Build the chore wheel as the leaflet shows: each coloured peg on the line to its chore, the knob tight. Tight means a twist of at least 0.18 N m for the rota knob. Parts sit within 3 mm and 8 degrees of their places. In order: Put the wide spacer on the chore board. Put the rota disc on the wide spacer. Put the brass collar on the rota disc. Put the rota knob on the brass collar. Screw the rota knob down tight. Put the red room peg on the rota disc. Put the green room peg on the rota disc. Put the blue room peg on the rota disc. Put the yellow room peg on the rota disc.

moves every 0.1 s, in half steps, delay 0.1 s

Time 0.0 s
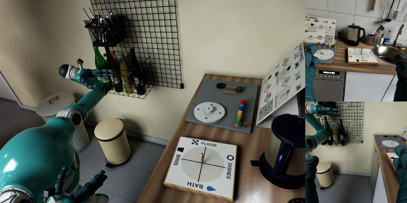C536 R423640355528508596596496472126t500425646i512574647m488574647e390705276 L421618468589506455455493411126t500575645i512426647m488426647e389674535

hold
R500496500e494492495 L500496500
R498484499e483474485 L497484501e505484498
R497468501e474456481 L496470500e508470497
R497456501501500498500e475444484 L496456498501500498500e506460496
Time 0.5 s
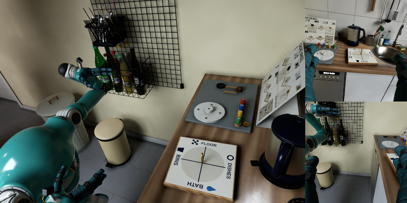C536 R422637355528508596596496472126t500425646i512574647m488574647e389702274 L420615468589506455455493411126t500575645i512426647m488426647e389672535

R498448499499500497500e478438485 L497448501e501450498
R498446499e484436488 L497446501e496450498
R497452501e483446494 L497452501498500499500e486458502
R497454501501500498500e484450497 L496452500497500496500e453464511
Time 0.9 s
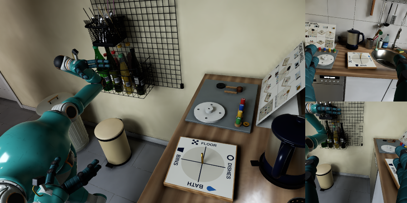C536 R422625355528508596596494473126t500425646i512574647m488574647e384688271 L420603468589505455455494411126t500575645i512426647m488426647e389661535

R498458499e483456499 L479436497498504486500e430466518
R498460499e484456501 L469424496498506481500e421464518
R498460499e482454500 L488448503500500496500e414458514
R500462500e481454502 L498470508502496505500e429458510
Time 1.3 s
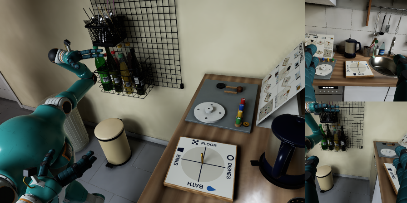C536 R421616355528507596596494473126t500425646i512574647m488574647e381678270 L415589467588497453452496412126t500575645i512426647m488426647e376653538

R500464500e480456504 L479458508500496500500e455458505
R502464501e478456505 L455436505499498488500e471454501
R504472500e472458507 L480454500500500496500e466460502
R507488499498500504500e472470509 L563526494501500521500e443478504
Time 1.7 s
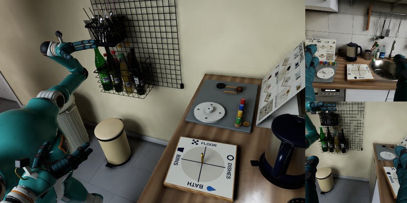C536 R421607355528507596596494473126t500425646i512574647m488574647e376667271 L410578469589495455454498411126t500575645i512426647m488426647e364643539

R509502500499502506500e481486502 L580554496501498525500
R509508500e492498498 L537532497
Re502500496 L506506501
hold
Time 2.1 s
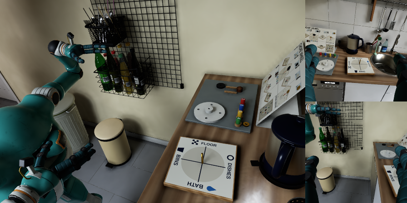C536 R423608355528508596596497472126t500425646i512574647m488574647e372664272 L421586468589507455455493411126t500575645i512426647m488426647e357640540

hold
hold
hold
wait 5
B506498500
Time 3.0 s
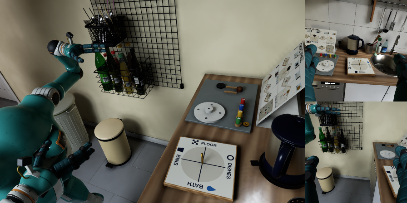C536 R423607355528508596596496472126t500425646i512574647m488574647e372664272 L421585468589506455456493411126t500575645i512426647m488426647e357640540

B517494500
L506500496 B529489500
B541484500
B550481499
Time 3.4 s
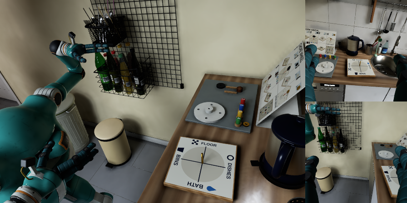C536 R428607352528508596596496472126t500425646i512574647m488574647e379664269 L426585466589506455456493411126t500575645i512426647m488426647e363640537

B554479499
B556479500
B555479500
B552480500
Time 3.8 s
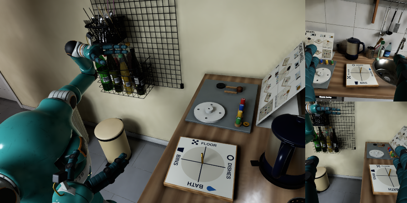C536 R452607341528508596596496472126t500425646i512574647m488574647e401664258 L450585454589506455455493411126t500575645i512426647m488426647e386640526

B545483499
B535487499
B523491500
R491496505 B511496500
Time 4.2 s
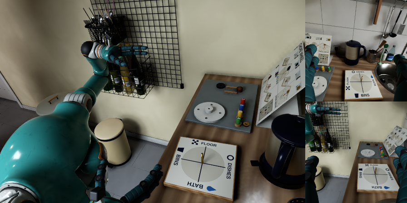C536 R473608331528508596596496472126t500425646i512574647m488574647e421664249 L471585444589507455455493411126t500575645i512426647m488426647e406640517

hold
hold
hold
hold
